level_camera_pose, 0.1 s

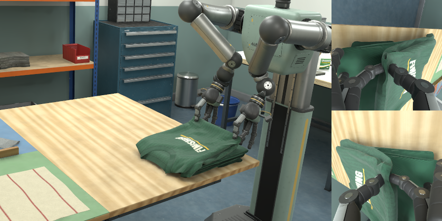R 193 629 1785, -44 82 -37, 63 58 52, 3, tips 0 -11 144, 23 87 141, 0 10 146, -23 74 146. L 333 628 1610, -45 81 -37, -63 -58 -52, 2, tips 0 10 144, 23 -78 145, 0 -9 146, -23 -75 146. Base. Camera 733, 2 32 95, 100 -8 0
R548657696456582463563558552003t500500500i500500500m500500500r500500500 L583657652455581463437442448002t500500500i500500500m500500500r500500500 B500500500

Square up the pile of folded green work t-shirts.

R548657696454581463562559552000t500518491i500501499m500471484r500504499 L583656652455581463437442448000t500483491m500528484r500497500
